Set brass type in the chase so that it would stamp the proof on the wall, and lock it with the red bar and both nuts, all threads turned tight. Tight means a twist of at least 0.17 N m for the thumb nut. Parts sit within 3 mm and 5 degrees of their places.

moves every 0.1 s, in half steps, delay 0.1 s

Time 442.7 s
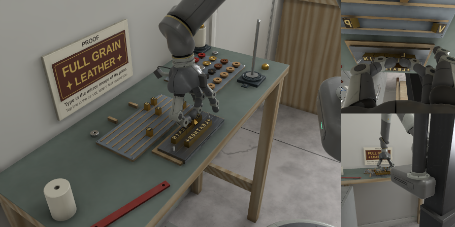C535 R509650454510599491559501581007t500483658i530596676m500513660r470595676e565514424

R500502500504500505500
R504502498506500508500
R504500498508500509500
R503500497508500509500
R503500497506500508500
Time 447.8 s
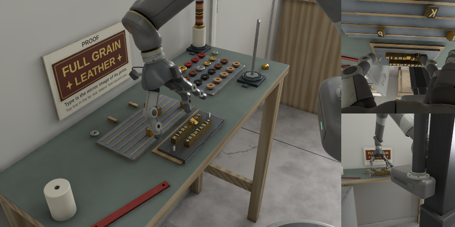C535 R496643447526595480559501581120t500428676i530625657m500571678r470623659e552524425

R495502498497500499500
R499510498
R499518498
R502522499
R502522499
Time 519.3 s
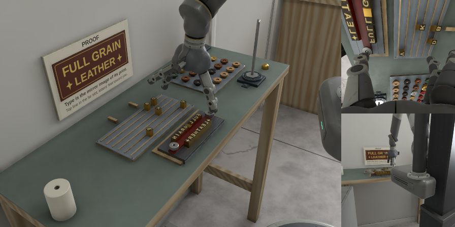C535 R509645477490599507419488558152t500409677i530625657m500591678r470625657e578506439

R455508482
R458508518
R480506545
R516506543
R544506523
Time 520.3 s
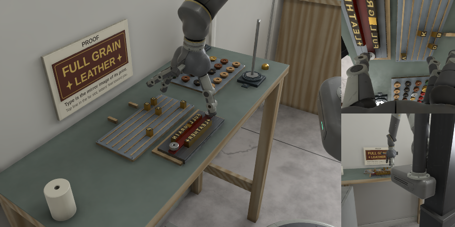C535 R505645475491599507419489557152t500408676i530625657m500591678r470625657e575508439

R478508540
R510506533
R533504512t500507504
R529496501t500507503
R513488501t500505502
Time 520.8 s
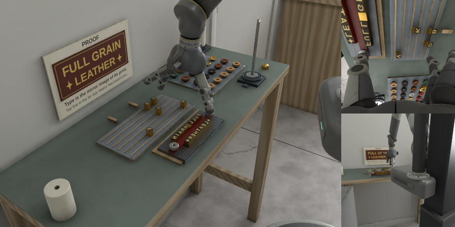C535 R507644479490599507420488559152t500409677i530625657m500591678r470625657e576507441

R505478502
R500468500t500500499
R500476500t500497498
Rt500496498
Rt500496499
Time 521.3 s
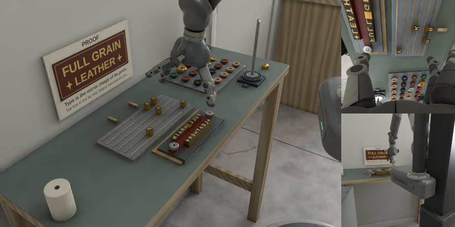C535 R507639480489599508419486558152t500410677i530625657m500591678r470625657e581505439

hold
R499498498
R495494493
R489490485
R474492465
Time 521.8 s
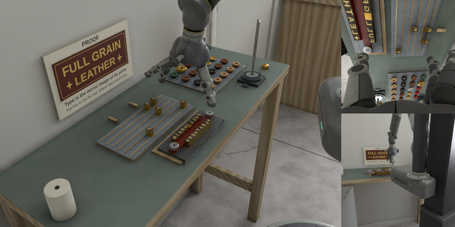C535 R506638478489599508420486558152t500407676i530625657m500591678r470625657e581505439

R459498444
R449502430
R445500426
R446500423
R445500421
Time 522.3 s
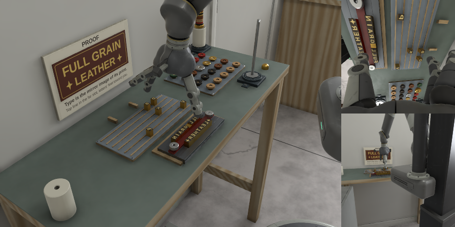C535 R493638460489599508420486558152t500407676i530625657m500591678r470625657e575507432

R444500424
R445498426
R450498432
R459498444
R473498462
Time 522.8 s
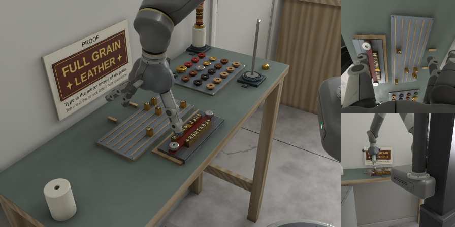C535 R479637441489599509420486558152t500407676i530625657m500591678r470625657e567512425

R485500480
R495502493
R499504498
R500504500
R501504502
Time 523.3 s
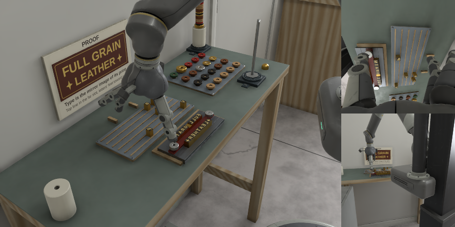C535 R477638438489599508420486558152t500407676i530625657m500591678r470625657e566513424

hold
hold
hold
R500516500
R499530498
R500532500
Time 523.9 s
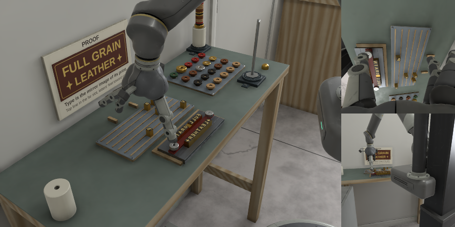C535 R477641438489599508420486558152t500407676i530625657m500591678r470625657e564514424

R497522503
R491512519
R488512533
R513510531t500504501
R541506520t500507503
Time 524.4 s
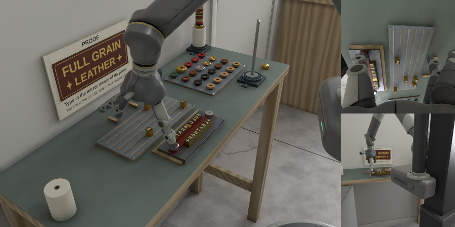C535 R476644441490599507420488558152t500401673i530625657m500591678r470625657e562516426

R542506487t500508503
R520508459t500506502
R483510459
R457510481t500501501e475520478
R460508519e477518492
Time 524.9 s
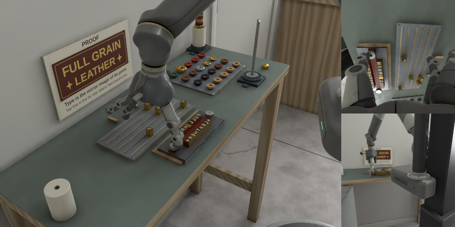C535 R479644436491599507419488558152t500408675i530625657m500591678r470625657e562516423

R480506545
R517506545
R544506523t500508503
R541506485t500507503
R519508457504498505500t500505502
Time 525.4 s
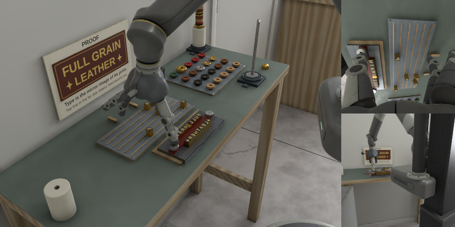C535 R480644442490599506420488559152t500409676i530625657m500591678r470625657e564514425

R485512461
R457510481t500500501
R459510517t500500501
R481508543t500502501
R517506541t500506503
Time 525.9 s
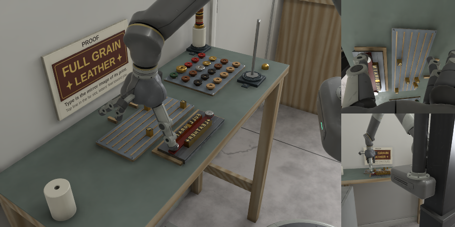C535 R475644439491599506419489558152t500403674i530625657m500591678r470625657e561517425

R544506521t500508503
R541508485
R520510459t500506502
R484510461t500502501
R456510479t500499500
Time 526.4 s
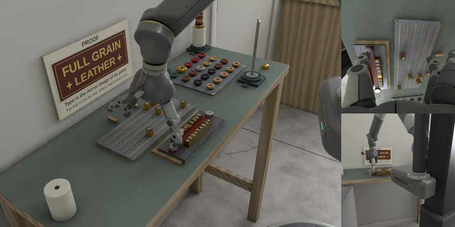C535 R481644438490599506419488558152t500411677i530625657m500591678r470625657e564514423

R459510517
R481510543
R517508541
R544506523
R542508487t500506502
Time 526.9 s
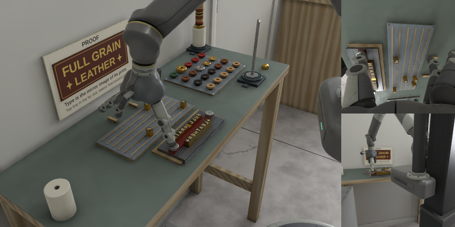C535 R478644442490599506420489558152t500406675i530625657m500591678r470625657e563515426

R519508457
R483510459
R455510480t500499500
R459510517
R482508545
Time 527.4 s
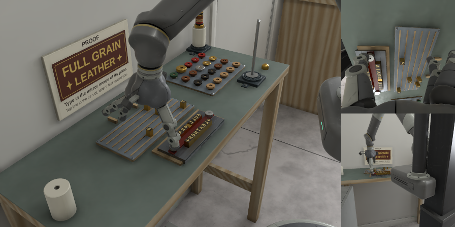C535 R476644437491599507419488557152t500406675i530625657m500591678r470625657e561517424

R518506542
R544506523t500507503
R542506487
R520508459t500505502
R483510459
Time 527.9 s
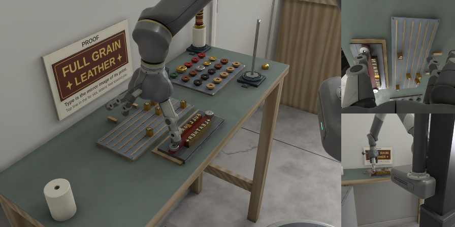C535 R482644440490599506420488558152t500410677i530625657m500591678r470625657e565514424

R458510479t500500501
R468510511t500500501
R493508534t500502501
R504506529
Rt500508503
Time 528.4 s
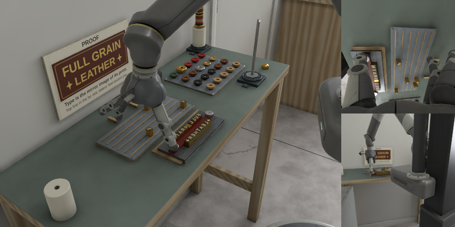C535 R477645440490599506419488558152t500404675i530625657m500591678r470625657e561516425

R499506507t500508503
hold
R501506508t500509504
R517506515t500510504
R532506519
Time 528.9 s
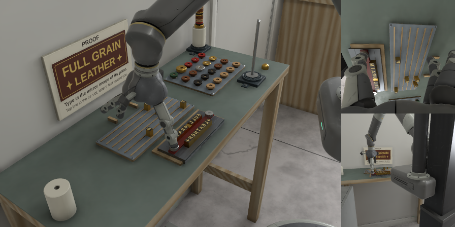C535 R477645440490599506420488558152t500404674i530625657m500591678r470625657e562515425

R531508496t500510504
R516510465
R484510461t500504502
R456510479t500501501
R459510515t500500501
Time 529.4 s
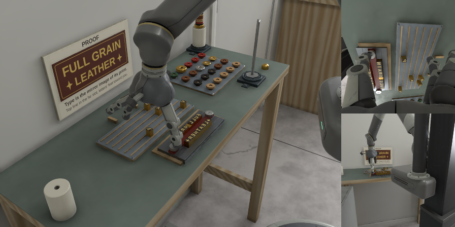C535 R479644437490599506419488558152t500412678i530625657m500591678r470625657e562516423

R479510544t500501501
R516508543
R544508523
R542508487
R520510459t500504501
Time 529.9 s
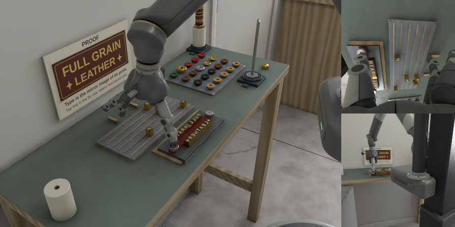C535 R480644442490599506420488559152t500409677i530625657m500591678r470625657e564514426

R484512461t500501500
R457512481
R459510517t500500499
R482508545
R518506542t500504502
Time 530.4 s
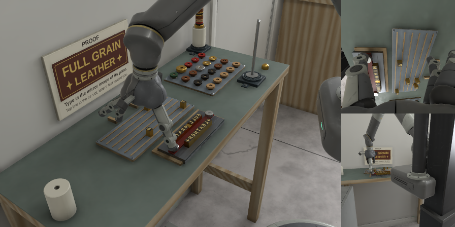C535 R475645439491599506419489558152t500405674i530625657m500591678r470625657e560517425

R544506523t500505503
R541506485t500505503
R521508458t500504502
R484510461
R455510482t500499500
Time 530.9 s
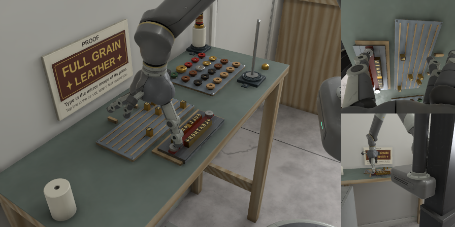C535 R481644438490599506419488558152t500410677i530625657m500591678r470625657e564514424

R459510517
R482508545
R519506544t500507503
R544506523
R541506485t500508503
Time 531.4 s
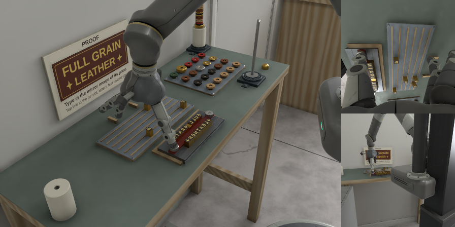C535 R478645443490599506420488558152t500405675i530625657m500591678r470625657e563515426

R520508459
R485512459
R456510477t500498500
R459510515t500499500
R479508544
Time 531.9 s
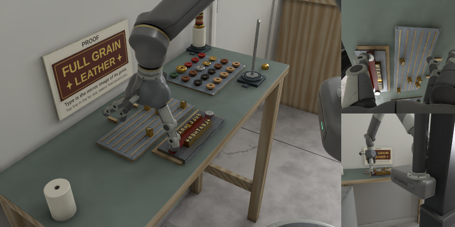C535 R477645436491599507419489557152t500406675i530625657m500591678r470625657e561517424

R511506537
R531504513t500508503
R529496501t500507503
R515488500t500505502
R503478501t500502501
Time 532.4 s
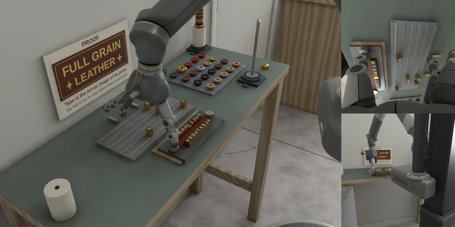C535 R480644441490599507420488558152t500410677i530625657m500591678r470625657e564514425

R500468500t500499500
R502478499t500497499
R500492500t500497499
Rt500498499
hold
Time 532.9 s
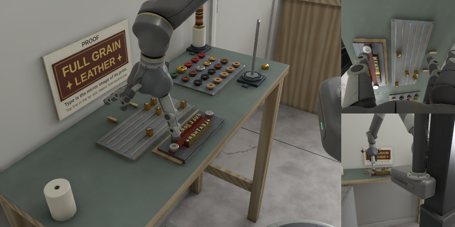C535 R480639442488599508420486558152t500409677i530625657m500591678r470625657e567512425

R502500499t500503499m500496500
R504500498500498500500t500511500m500488500
R507502495499494498500t500511500m500488500
R514504487498484496500t500510499m500489499
R522504480498476494500t500508499m500489499
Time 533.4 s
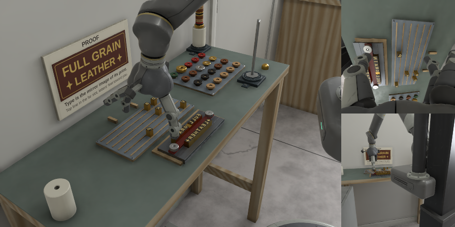C535 R481639441489599507417487555137t500418677i530625657m500578678r470625657e568512426

R527506478500472494500t500507500m500489500
R530506474500470494500t500506500m500488500
R531506472500470494500t500507500m500487500
R530506472502468495500t500507499m500488500
R532508473503468497500t500508499m500488500
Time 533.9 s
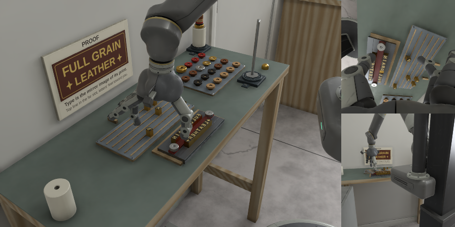C535 R489641434493600505405492530108t500429676i530625657m500560678r470625657e571510426

R531506472504470498500t500508499m500488500
R528502475504472498500t500509500m500488500
R524502479502476499500t500510500m500488500
R516504487501484502500t500510500m500488500
R510504493501492502500t500510500m500488500
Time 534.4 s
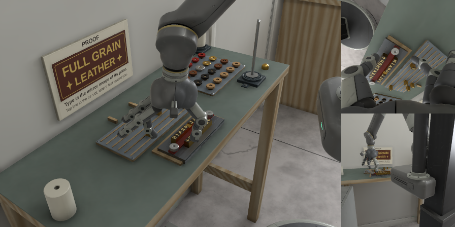C535 R496642427492600506400492503078t500441676i530625657m500542678r470625657e576507426

R503506497t500510500m500488500
R499510498t500512500m500489500
R500508500t500512500m500495500
R501504502t500512500m500496500
Rt500512500
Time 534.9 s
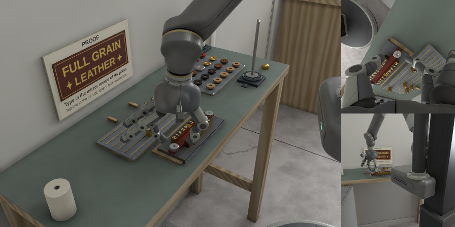C535 R497644426491599506400491501049t500456676i530625657m500528678r470625657e575508425

Rt500512500
Rt500504500
Rt500505499i500497502m500489497r500498501
R500502500t500504500i500500499m500500501r500500499
R499514498t500505500i500501499m500502500r500501499
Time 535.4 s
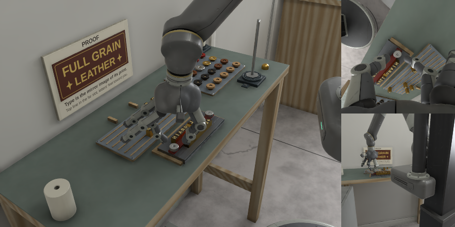C535 R497644427491599506400491501031t500467676i530623658m500521677r470623658e575508426

R499526498t500502500i500502499m500501500
R500526500t500502500i500501500m500502500
R502518499
R502510499500500500500
R500506500
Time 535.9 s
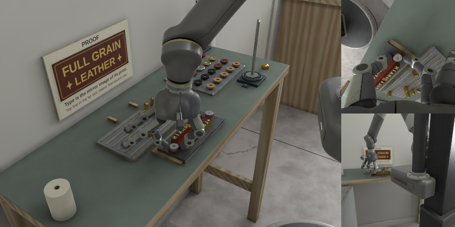C535 R497650426491599506400491501031t500471676i530625657m500525678r470625657e571510425

hold
hold
Rt500504500m500496500
hold
Rm500496500
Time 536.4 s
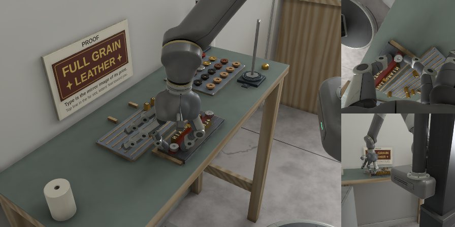C535 R497650426492600506400492501026t500473675i530625657m500523678r470625657e571510425

Rt500504500m500496500
Rm500496500
Rt500504501m500501500
Rm500501500
Rt500502499m500493498r500499501
Rt500511495i500497503m500479492r500495504
Rt500519492i500493506m500467485r500493506
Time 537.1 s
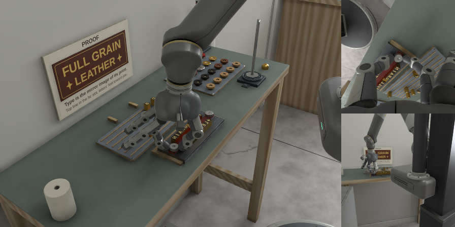C535 R497650426492600506400492501020t500478676i530625657m500520678r470624657e571510425

R500504500500504500500t500521491i500491508m500466483r500493506
R500502500500508500500t500521491i500492506m500466483r500492506
R500502500500510500500t500521491i500492506r500492506
Ri500493505r500492506
Rr500492505
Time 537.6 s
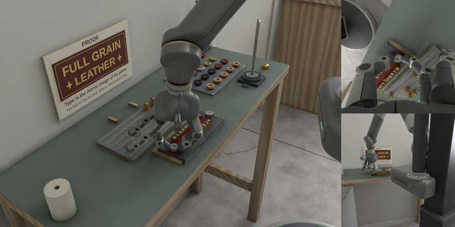C535 R497650426492600506401492506017t500479675i530610669m500518677r470613666e571510424

Rr500492505
Ri500501499r500493504
Ri500505496r500513491
Ri500505496r500513491
Ri500506496r500513491
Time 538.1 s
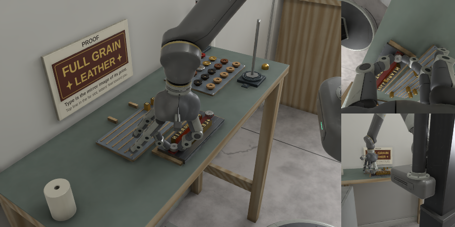C535 R497650426492600506401492506017t500479675i530605672m500518677r470611668e571510424

Rr500510492
Rr500509492
Ri500505496r500505495
Ri500505496r500504496
hold
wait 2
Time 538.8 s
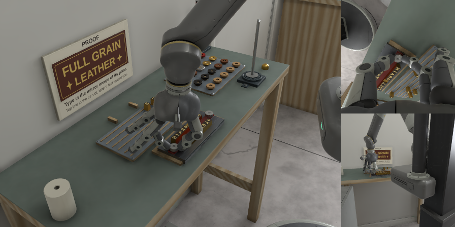C535 R497650426492600506401492506017t500479675i530606671m500518677r470624658e571510424

R503502501497538503500
R503502501493576505500
R502502499492590506500
R500502500493590505500
R502502499493590505500
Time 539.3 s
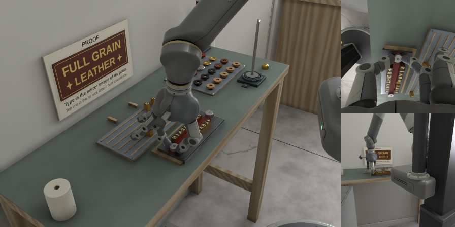C535 R497650426492600506422490562017t500479675i530606671m500519677r470624658e571510420

R502502499493586505500
R502502499495554504500
R500502500498520501500
hold
R500502500500504500500
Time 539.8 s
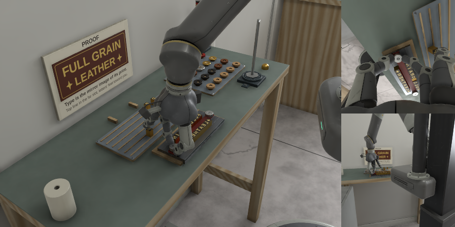C535 R497650426492600506453491588017t500479675i530606671m500519678r470624658e571511417

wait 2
Rt500516494i500504497m500473488
Rt500505498i500502499m500490497r500501499
Rt500499500i500501500m500501500r500501500
Rt500498500m500502500
Rt500497500m500502500r500501499
Rt500496500i500499501m500502499r500499501
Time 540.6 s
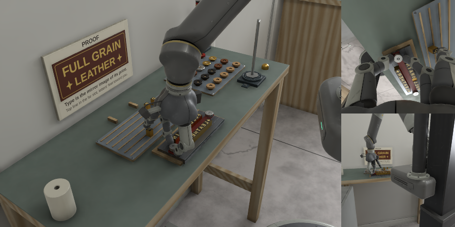C535 R497650426492600506454491588023t500477674i530606671m500523678r470625657e572511417

Ri500501499m500503499
Rt500496501i500500501r500500501
R500502500500494500500t500496501m500502500
R502502499504460498500t500496501
R502502499507426495500t500495501i500501500
R501502502508410494500
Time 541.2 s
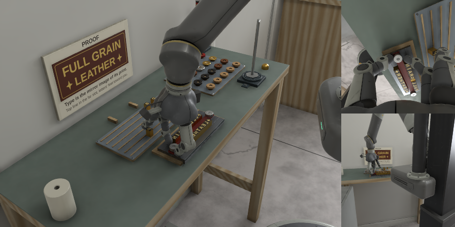C535 R497650426492599506437490577027t500474674i530605672m500525677r470623659e571510419

R501502502508406494500t500496501
R501502502508404494500i500500501
R501502502507412495500i500498502
R501502502503446497500t500498501i500499500
R501502502502480499500i500501499
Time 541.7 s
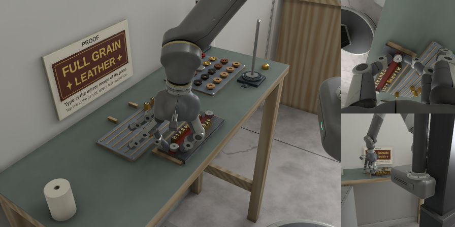C535 R497650426492600506400492505030t500472675i530605672m500525677r470622659e571510425

Ri500502499
Rt500499501i500499501
Rt500501502i500516488m500497501r500502498
Rt500502501i500518486
R500504500t500503501m500496501
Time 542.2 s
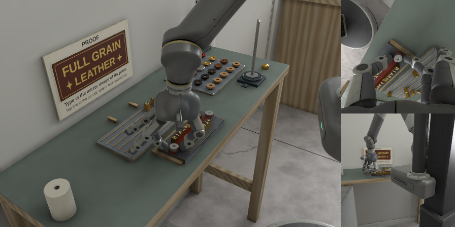C535 R497650426492600506400492501028t500473675i530614666m500524678r470622659e571510425

Rt500504500m500495500
Rt500505500m500494500
Rt500505500m500499499
Rt500504500
Rt500503499m500492497
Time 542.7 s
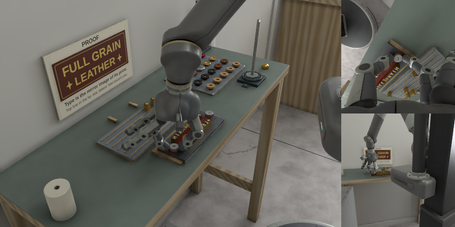C535 R497650426492600506400492501021t500477676i530624657m500522678r470622660e571510425

Rt500511496i500497502m500477492r500499500
Rt500519492i500493506m500465484r500496503
R501504502500502500500t500521491i500490508m500463482r500493506
R501502502500506500500t500522490i500492506r500494504
R503502501501510502500t500521491i500495504r500496503
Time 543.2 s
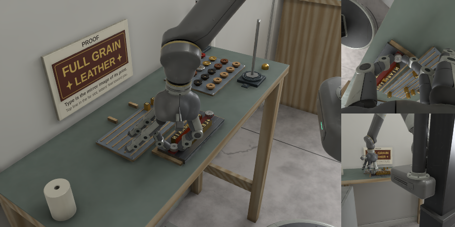C535 R497650426492600506400492503016t500479675i530611668m500518678r470613667e571510425

R503502501501508502500i500498501m500465482r500496503
Ri500499500r500494504
Rr500497502
Ri500495503
Ri500509494r500505496
Ri500513491r500508494
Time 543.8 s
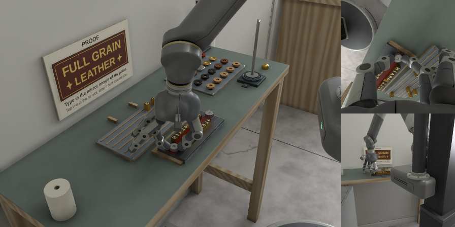C535 R497650426492599506401491506016t500479675i530606671m500518678r470608670e571510425

Ri500511492r500509493
Ri500507494r500511491
Ri500506495r500511491
Ri500508493r500509492
hold
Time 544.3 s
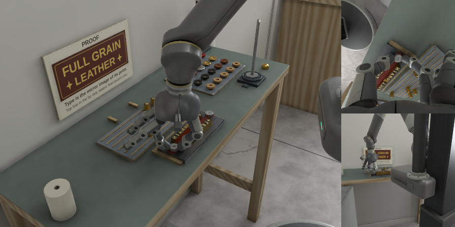C535 R497650426492599506401491506016t500479675i530622659m500518678r470622659e571510425

hold
hold
hold
R501502502496538502500
R501502502493576505500e500502474
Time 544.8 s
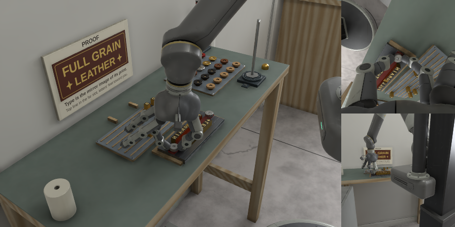C535 R497650426492600506402491517017t500479675i530626655m500518678r470626655e571510424

R502502499492590506500
R502502499492592506500
R498502496493592505500
R493502490493584505500
R492502491496554506500
